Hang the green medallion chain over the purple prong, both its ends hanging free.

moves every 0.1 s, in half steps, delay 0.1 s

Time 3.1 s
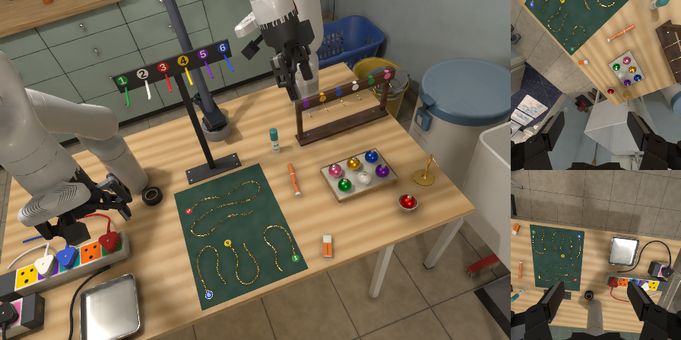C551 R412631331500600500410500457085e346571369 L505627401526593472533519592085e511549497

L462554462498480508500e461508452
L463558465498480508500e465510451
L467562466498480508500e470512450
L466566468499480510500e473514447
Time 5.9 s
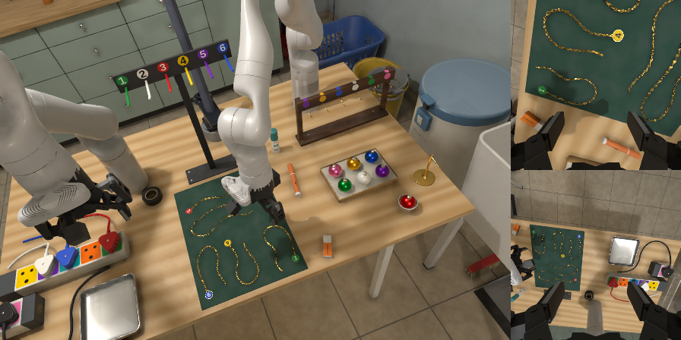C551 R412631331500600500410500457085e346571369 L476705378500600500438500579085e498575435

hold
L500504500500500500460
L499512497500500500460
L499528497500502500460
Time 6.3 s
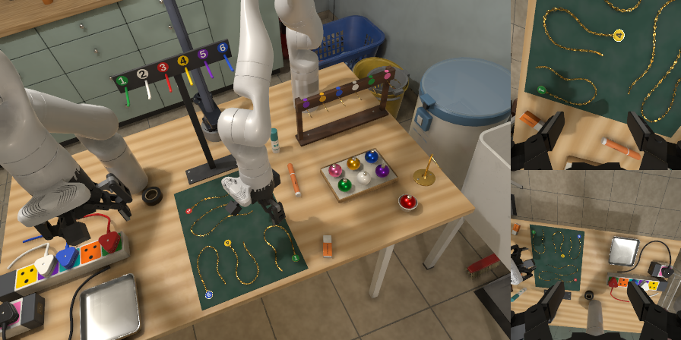C551 R412631331500600500410500457085e346571369 L476705378500600500438500578085e498575434

L497540497500502500460
L496550499500502500465
L497552497
L499546497500502500500
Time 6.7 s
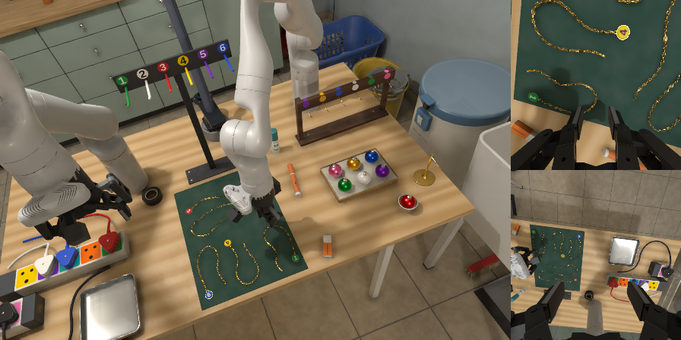C551 R412631331500600500410500457085e346571369 L476712377500600500438500579036e497579430

L501536498
L500524500
L500516500
hold
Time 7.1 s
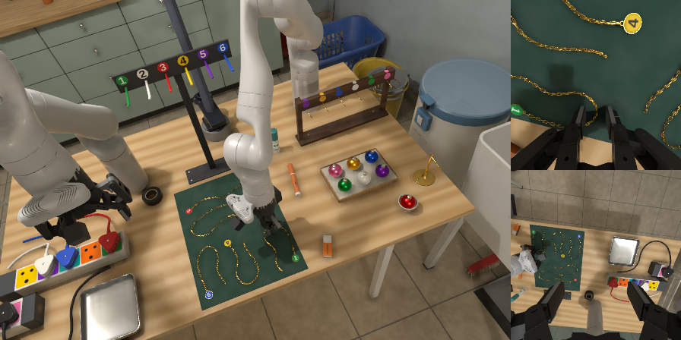C551 R412631331500600500410500457085e346571369 L475722377500600500439500579029e496584426

hold
hold
L500504500500500500490
L500504500500500500490
L500504500500500500490
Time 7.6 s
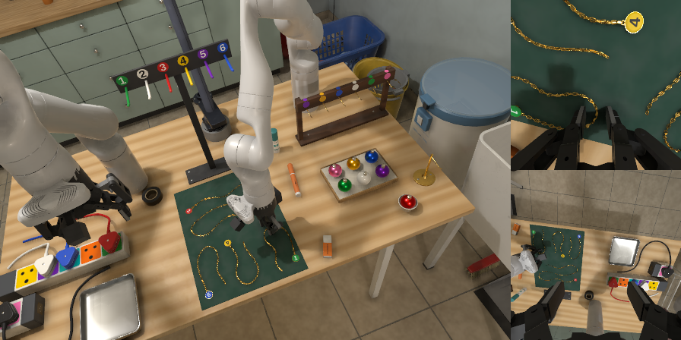C551 R412631331500600500410500457085e346571369 L475722377500600500439500579029e496584426

L500504500500500500490
L502504501500500500490
L502504501500500500490
L502504501500500500492
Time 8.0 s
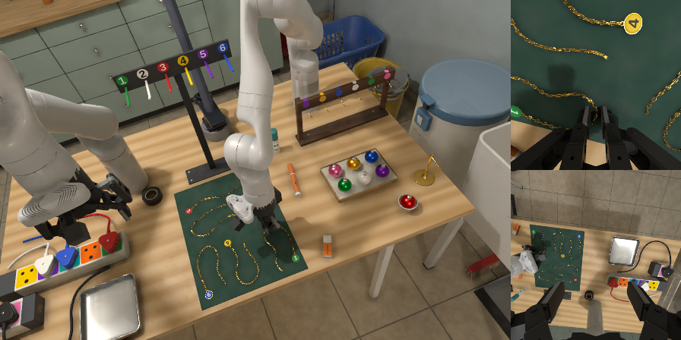C551 R412631331500600500410500457085e346571369 L475722377500600500439500580015e496584426

L501504503500500500495
hold
hold
hold
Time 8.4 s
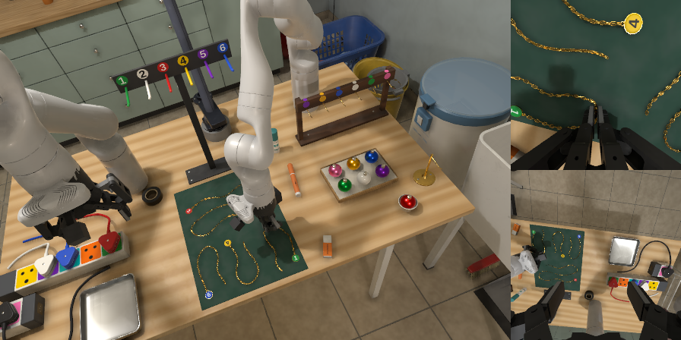C551 R412631331500600500410500457085e346571369 L475722377500600499439500579004e496584426

hold
L502504501502500501490
hold
hold
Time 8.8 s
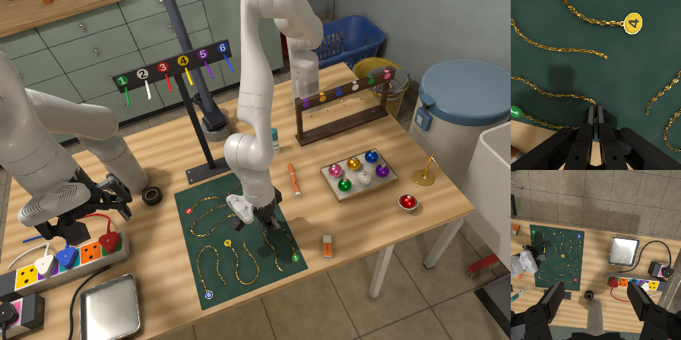C551 R412631331500600500410500457085e346571369 L475722377500600500439500580003e496584426

hold
hold
hold
hold
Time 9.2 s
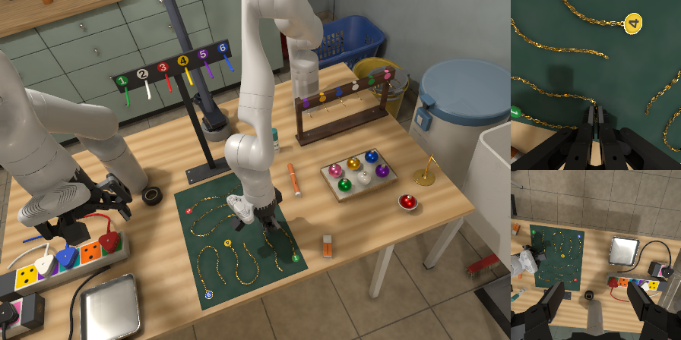C551 R412631331500600500410500457085e346571369 L475722377499600500439500580003e496584425

hold
L502502501
L503496497500500500500
L508486488
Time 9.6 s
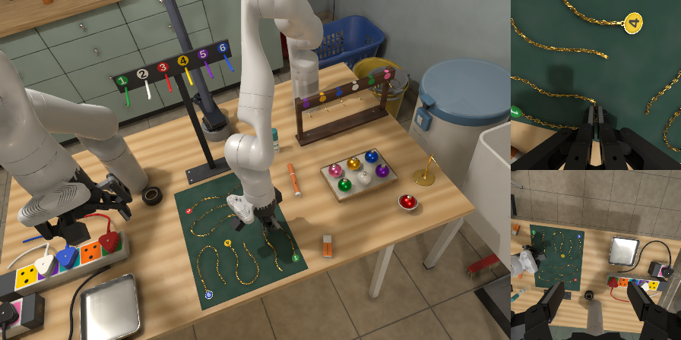C551 R412631331500600500410500457085e346571369 L475722377500600500439500580003e496584425

L512472475500502500500
L521458463
L527452456500504500500
L532440447500506500500
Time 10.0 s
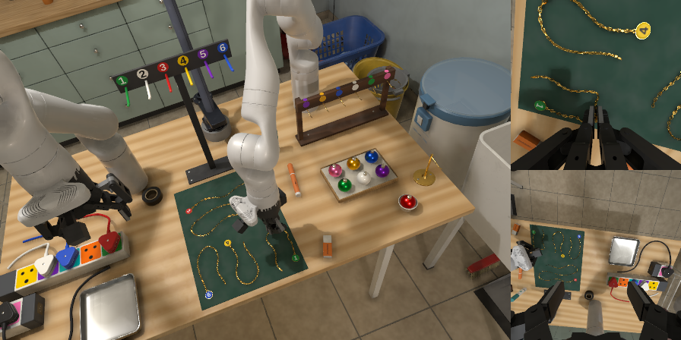C551 R412631331500600500410500457085e346571369 L479716371500600500440500580003e499583426

L534430442
L533420443500506500500
L527416454502508501500
L519410466500508500500
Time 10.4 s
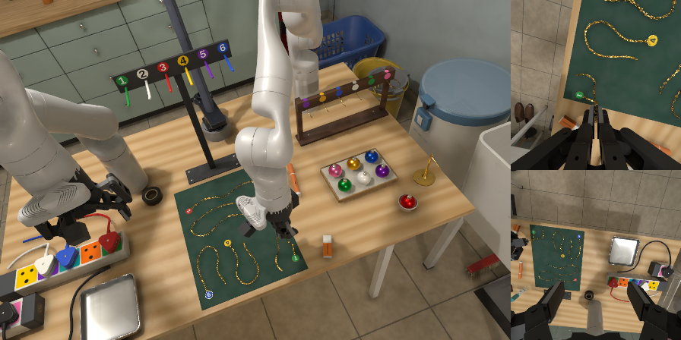C551 R412631331500600500410500457085e346571369 L486699359500600500444500583003e505582426

L511406480500508500500
L498404499500508500500
L490404518501510498500
L481406534501510498500
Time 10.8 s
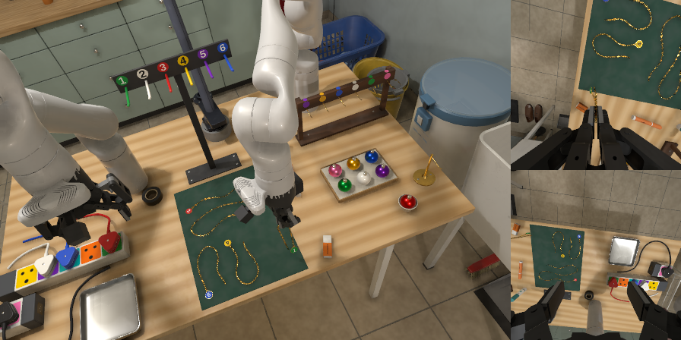C551 R412631331500600500410500457085e346571369 L488678356500600499450500586003e508579429

L473412546502508501500
L464418558502508501500
L462424565501510498500
L459424569501510498500
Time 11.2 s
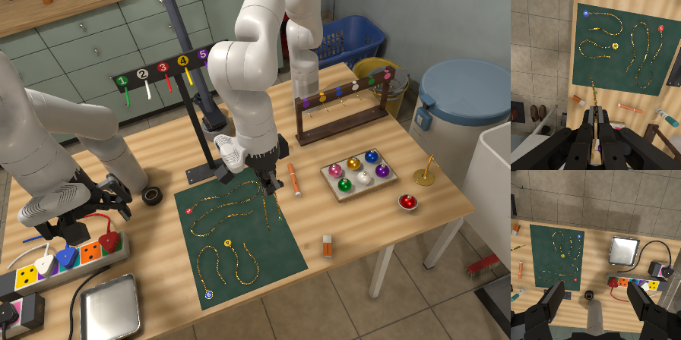C551 R412631331500600500410500457085e346571369 L482659367500600500456500590003e507570440

L460428571502508501500
L459428573502506501500
L459428573502508501500
L461428574503508499500
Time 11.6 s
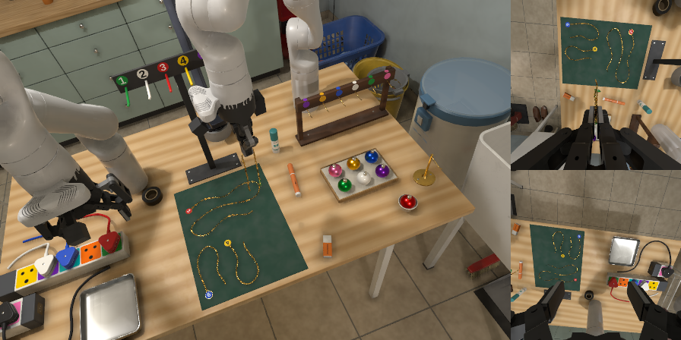C551 R412631331500600500410500457085e346571369 L474645381500600499461500592003e505561453

L464428572500506500500
L465430569500506500500
L471436564502506501500
L475448557503506499500
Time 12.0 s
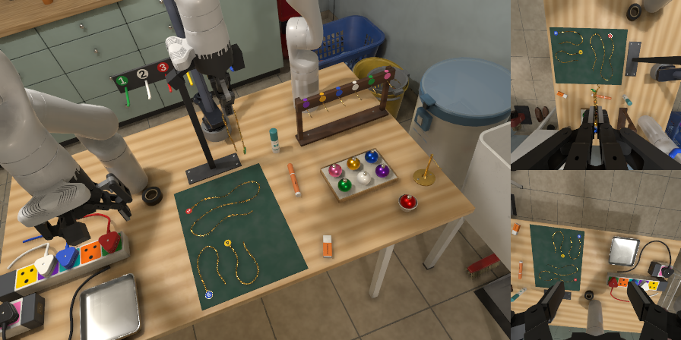C551 R412631331500600500410500457085e346571369 L466629397500600499466501594003e505556465

L483456547
L487468534502502501500
L493478523
L496490513
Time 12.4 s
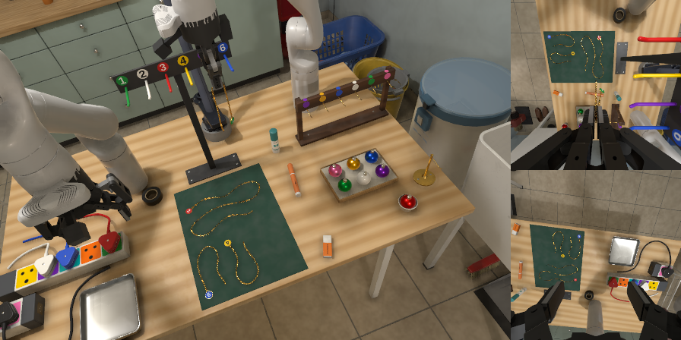C551 R412631331500600500410500457085e346571369 L461618407500600500469500595003e505554471

L496496505
hold
L500500500
hold
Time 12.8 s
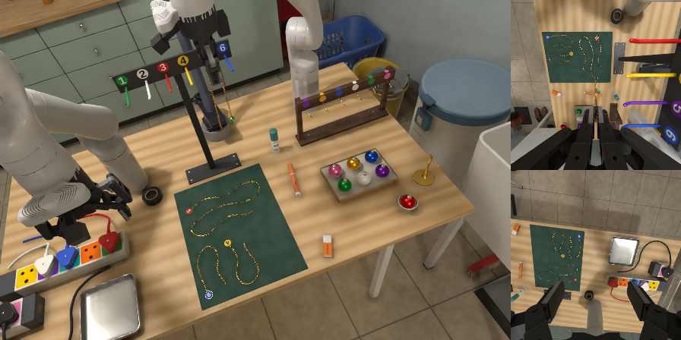C551 R412631331500600500410500457085e346571369 L460617409500600500469500595003e505554472

hold
hold
hold
hold
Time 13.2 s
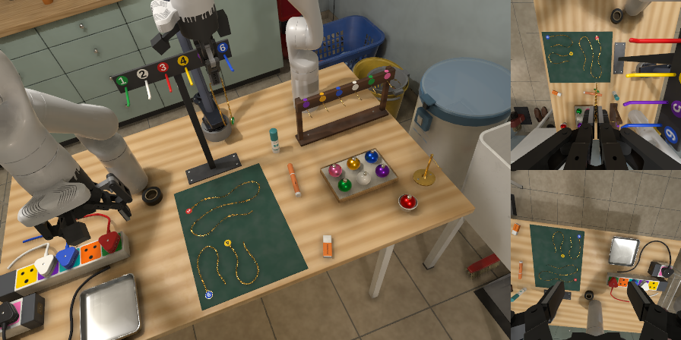C551 R412631331500600500410500457085e346571369 L461617409500600500469500595003e505554472

hold
hold
hold
L499500502
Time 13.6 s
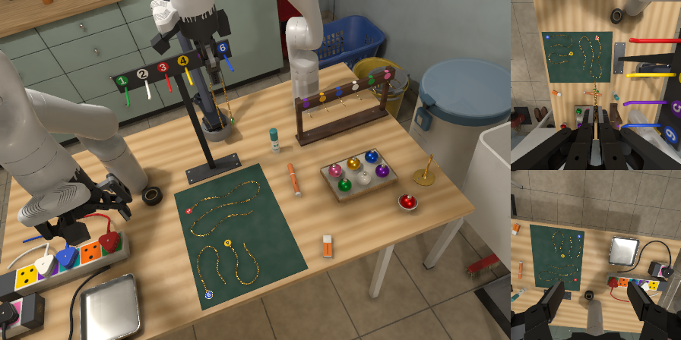C551 R412631331500600500410500457085e346571369 L461617409500600500469500595003e505554472

L498500506
L496500513
L493500521
L490502530
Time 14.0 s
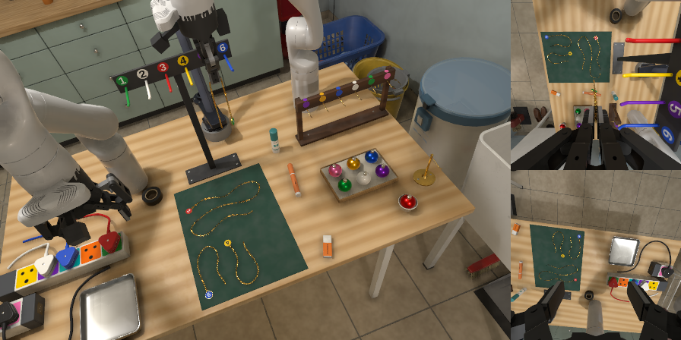C551 R412631331500600500410500457085e346571369 L460617411500600500469499595003e505554473

L488502536
L484504541
L485506546
L485510546
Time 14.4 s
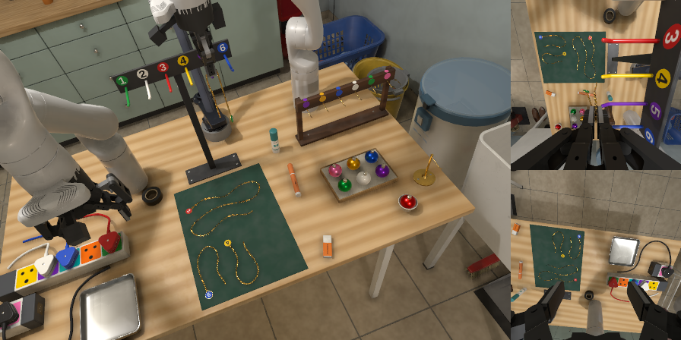C551 R412631331500600500410500457085e346571369 L457618418500600500469500595003e506552478

L486512542
L489512534500500500500
L494510525
L494510517
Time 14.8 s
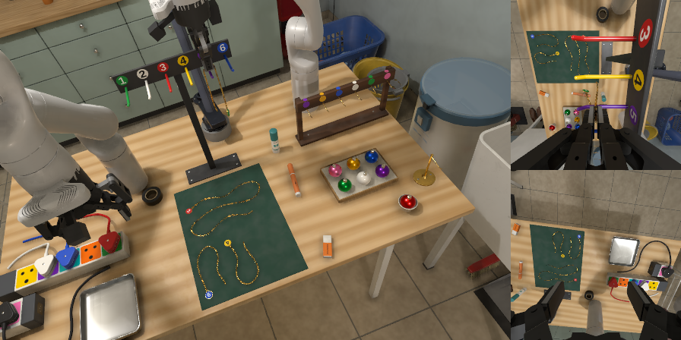C551 R412631331500600500410500457085e346571369 L455620428500600500469500595003e508551484

L495510509
L498506506
L499502502
hold
